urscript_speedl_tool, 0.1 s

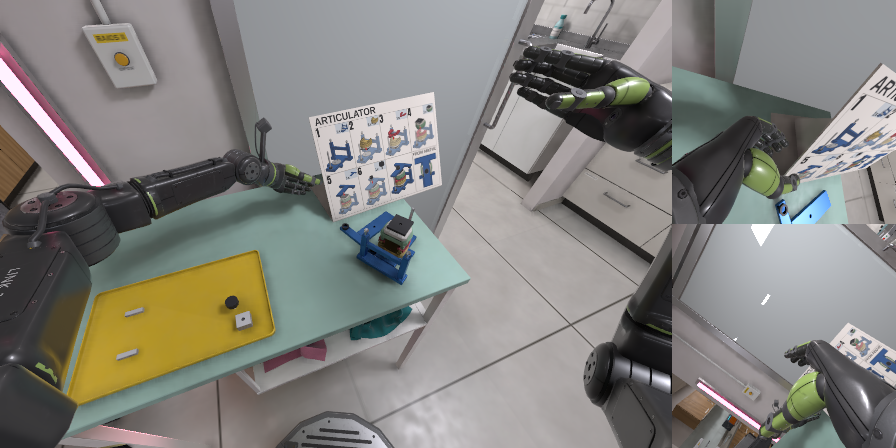R 257 107 353, -98 -10 16, 17 -12 98, 96, tips 15 -12 123, 21 106 124, 4 106 125, -13 107 122, -28 104 102. L -64 445 590, 89 43 14, 36 -51 -78, 43, tips 15 -18 125, 21 -76 125, 4 -76 125, -13 -76 121, -27 -79 110. Base. Camera 568, 0 73 69, 100 0 0

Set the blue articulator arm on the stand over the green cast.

speedl(in_tool([0.000, 0.000, 0.000, 0.00, 0.00, 0.00]), a=5) # right
rq_move(0) # right
set_thumb([0.000, 0.000, 0.000]) # right
set_index([0.000, 0.000, 0.000]) # right
set_middle([0.000, 0.000, 0.000]) # right
set_ring([0.000, 0.000, 0.000]) # right
set_little([0.000, 0.000, 0.000]) # right
speedl(in_tool([0.039, 0.004, 0.063, 0.01, 0.01, 0.06]), a=5) # left
rq_move(173) # left
set_thumb([0.001, -0.021, 0.000]) # left
set_index([0.000, 0.000, 0.000]) # left
set_middle([0.000, 0.000, 0.000]) # left
set_ring([0.000, 0.000, 0.000]) # left
set_little([0.000, -0.011, 0.000]) # left
set_base([0.000, 0.000, 0.00])
